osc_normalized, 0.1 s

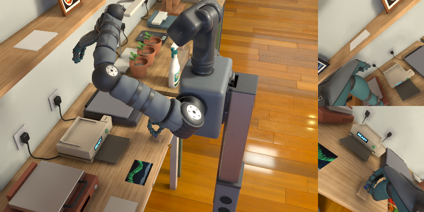R 279 -189 45, 5 0 -100, 100 0 5, 0, tips 16 43 122, 23 56 124, 6 55 124, -10 40 62, -21 40 56. L 454 -12 525, 0 0 -100, -100 0 0, 96, tips 15 12 123, 21 -106 124, 4 -106 125, -13 -107 122, -28 -104 102. Camera -91 949 1158, 23 -75 -62, -96 -29 -1

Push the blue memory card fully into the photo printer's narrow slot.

[-0.005, 0.001, 0.038, 0.000, 0.000, 0.000, 0.99, 0.000, 0.000, 0.000, 0.000, 0.000, 0.000, 0.000, 0.000, 0.000, 0.000, 0.000, 0.000, 0.000, 0.000, 0.000, 0.000, 0.000, 0.000, 0.000, 0.000, 0.000, -1.00, 0.000, 0.000, 0.000, 0.000, 0.000, 0.000, 0.000, 0.000, 0.000, 0.000, 0.000, 0.000, 0.000, 0.000, 0.000]
